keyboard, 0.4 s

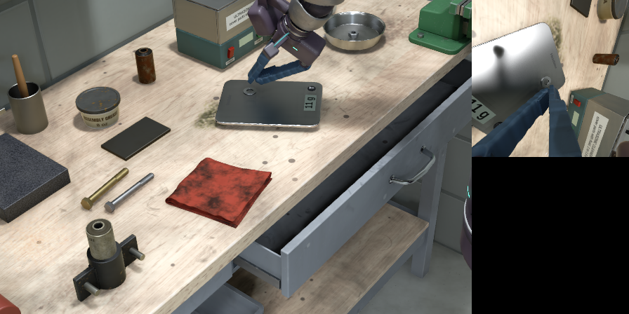R 1 892 1439, -45 83 34, -79 -55 29, 0. Camera 940, -3 61 79, 100 5 0

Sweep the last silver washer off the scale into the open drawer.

> a1 w1
